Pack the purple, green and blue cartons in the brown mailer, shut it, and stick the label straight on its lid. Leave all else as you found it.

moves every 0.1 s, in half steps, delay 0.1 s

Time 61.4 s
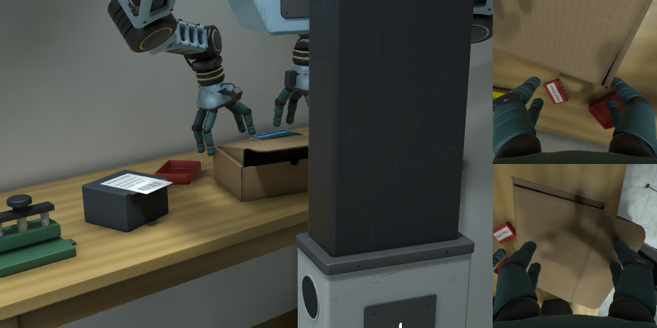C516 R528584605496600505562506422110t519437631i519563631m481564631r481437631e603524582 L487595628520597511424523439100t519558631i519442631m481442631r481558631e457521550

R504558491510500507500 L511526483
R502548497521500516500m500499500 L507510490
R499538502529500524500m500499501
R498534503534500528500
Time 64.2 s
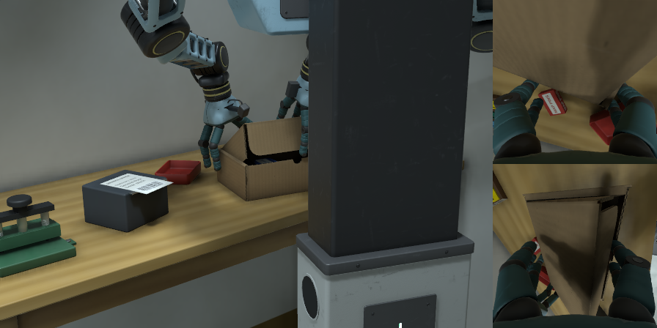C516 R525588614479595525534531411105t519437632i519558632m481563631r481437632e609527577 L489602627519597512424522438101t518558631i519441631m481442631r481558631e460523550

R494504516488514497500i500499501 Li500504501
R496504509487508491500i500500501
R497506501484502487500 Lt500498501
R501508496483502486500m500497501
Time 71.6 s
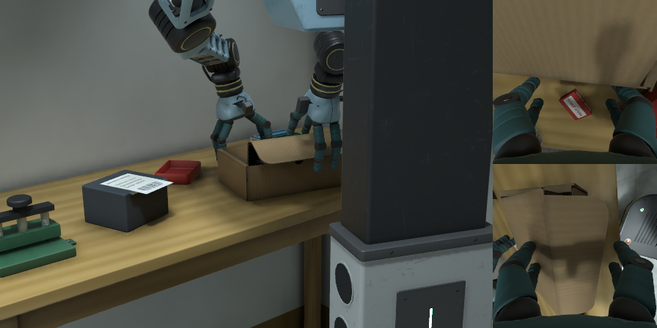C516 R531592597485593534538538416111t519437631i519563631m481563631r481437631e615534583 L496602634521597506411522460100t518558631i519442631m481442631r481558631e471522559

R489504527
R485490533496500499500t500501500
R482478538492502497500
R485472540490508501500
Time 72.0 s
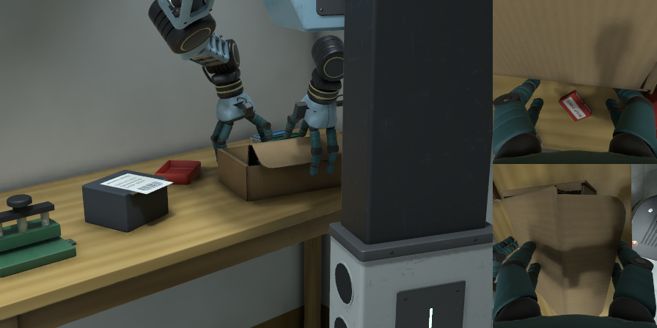C516 R529594601484592536538540416111t519437631i519564631m481563631r481437631e614534584 L496602634521597506411522460100t518558631i519442631m481442631r481558631e471522559

R491472539491514503500
R497478534491520506500i500498500 Lt501499500
R501484527493524507500
R504490522494526508500i500499500m500497501 Li500499501
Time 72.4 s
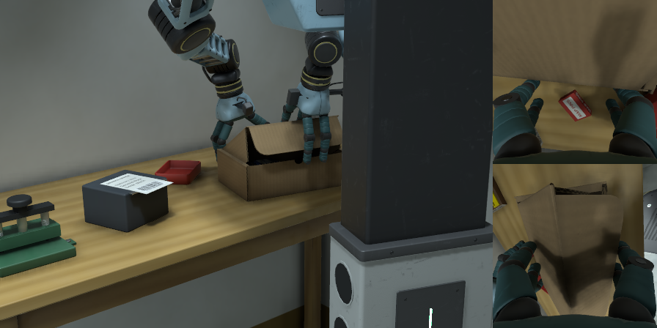C516 R527589608485594532532535412110t519437631i519563631m481565630r481437631e611532587 L496602634521597506411522460100t518558631i519442631m481442631r481558631e471522559

R506492521496526507500
R506496521496526507500i500501500
R506498521494528506500m500496502
R504502522491526506500m500495502
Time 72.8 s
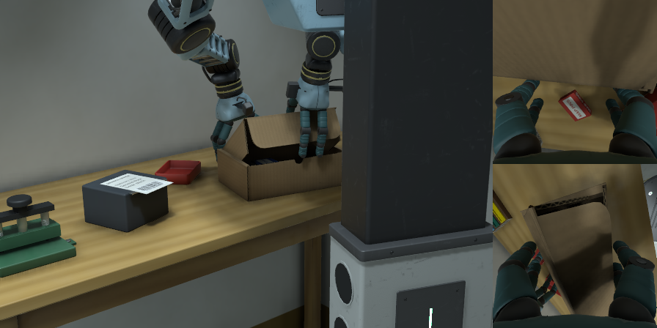C516 R528588612486594531516533407109t519437631i519563631m481565630r481437631e611532587 L496602634522597506411522460100t519558631i519442632m481442631r481558631e471522559

R503502521491524503500
R502506516487516501500m500494502
R500508507483510496500 Li500500499
R502512501479504491500m500493502 Lt500500501
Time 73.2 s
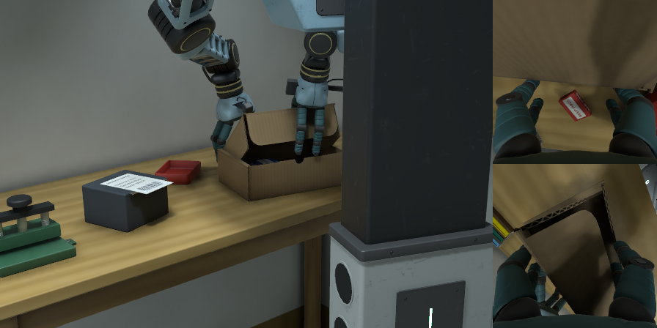C516 R528588616488596527502527404111t518436631i519563631m481565630r481437631e610532586 L496602634522597506411522460100t519558631i519441632m481442631r481558631e471522559

R502514497478502490500 Li500501499
R506516492478502490500t500505502
R507516486477502492500t501508503m500493502
R508514484477502492500t501509503 Lt499500500
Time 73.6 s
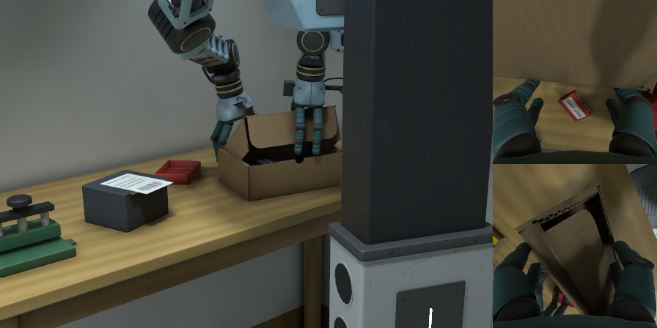C516 R529590615493598517502517401112t518431629i519563631m481564631r481437631e606532588 L496602634521597506411522460100t519558632i519442631m481442631r481558631e471522559

R507514486478500493500t501511504m500494502
R505510489483500496500t501512504 Lt500500499
R504508491491502499500t501512504
R504504491499502502500t501514505 Li500500501
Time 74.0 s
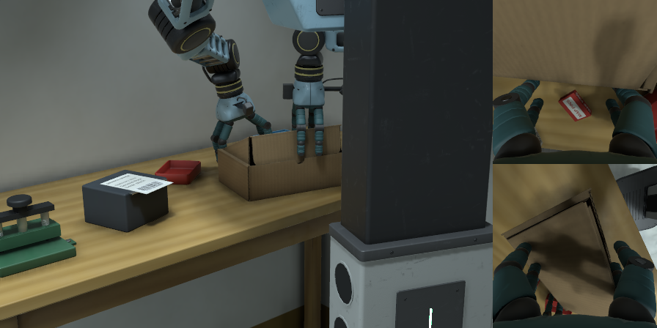C516 R530592614498600507503507400112t518431629i519563631m481564631r481437631e604532588 L496602634521597506411522460100t518558632i519442631m481442631r481558631e471522559

R505500489507502504500t501515505
R506492487515502510500t501516505
R509486482521502512500t501515504m500493502
R515476467523502513500t501511503m500493502
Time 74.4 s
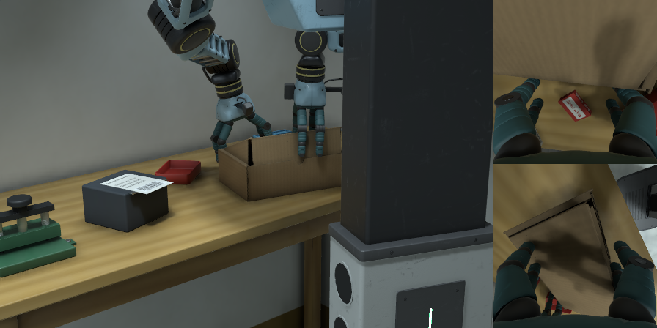C516 R530591613496599512503512401110t519437631i519563631m481563631r481437631e606532587 L496602634522597506411522460100t519558631i519442631m481442631r481558631e471523559

R521468451521502512500
R528464432514500507500t500502501m500501500
R533472426507500504500t499492498m500504499
R526504440498500499500t499490497m500505498
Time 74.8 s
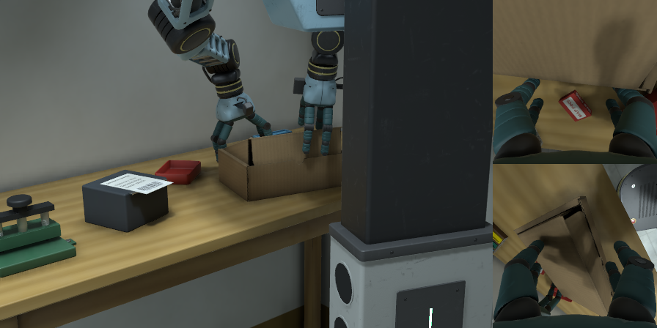C516 R533586606489596525501525403100t520448634i519563631m481558633r481437631e615533585 L496602634522597506411522460100t519558631i519442631m481442631r481558631e471523559

R516540462489500495500 L499498497
R507560483486500493500m500502499
R502562494486500493500t500499500
R501550498491500496500
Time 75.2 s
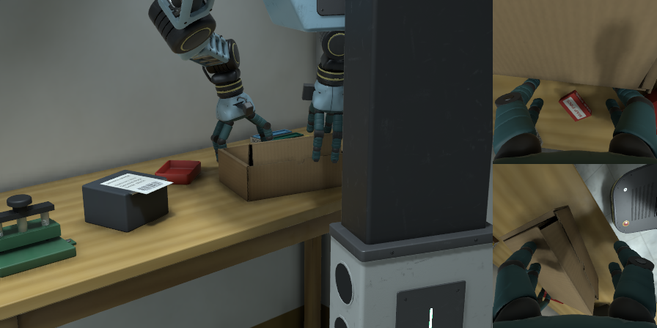C516 R536590598491597521501521402110t519437631i519563631m481562631r481437631e618534582 L496602634522597506411522460100t519558631i519442631m481442631r481558631e471522559

R500536500492500497500
R501520498
hold
hold
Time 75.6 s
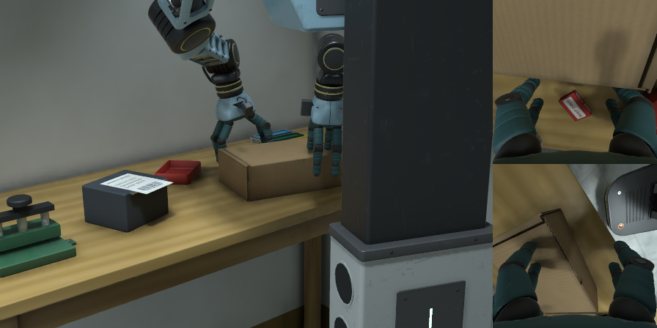C516 R536597598493598517501517401110t519437631i519563631m481562631r481437631e616535581 L496602634522597506411522460100t519558631i519442631m481442631r481558631e471522559

hold
R501486498 L499480502t500493500i500505500m500506500r500494500
R501468498 L495456504t500487500i500511500m500512500r500488500
R500444500 L489424505501502503500t500487500i500511500m500512500r500488500
